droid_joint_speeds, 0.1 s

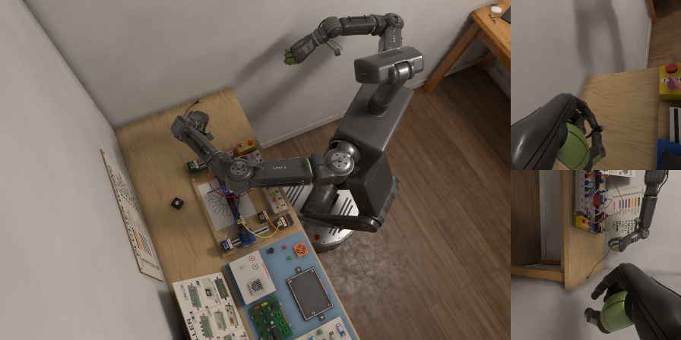R joints 40 73 -33 133 81 -52 -51, 433 -205 215, 67 -1 -74, 1 100 -1, 7, tips 15 31 124, 16 62 125, 6 44 74, -10 40 66, -21 39 60. L joints 90 40 -101 58 131 -66 -76, 587 238 121, 4 1 -100, -14 99 0, 0, tips 18 -36 106, 19 -56 108, 7 -44 65, -10 -42 57, -22 -41 52. Torso joints 457. Base. Camera 68 761 1424, 17 -34 -92, -86 -51 3

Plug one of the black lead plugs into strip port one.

[0.02, 0.00, 0.01, 0.00, 0.01, -0.01, 0.00, 0.93, 0.000, 0.000, 0.000, 0.000, 0.000, 0.000, 0.000, 0.000, 0.000, 0.000, 0.000, 0.000, 0.000, 0.000, 0.000, 0.37, 0.00, 0.01, 0.22, -0.19, 0.03, 0.25, 1.00, 0.000, 0.000, 0.000, 0.000, 0.000, 0.000, 0.000, 0.000, 0.000, 0.000, 0.000, 0.000, 0.000, 0.000, 0.000, -0.006, 0.000, 0.000, 0.00]
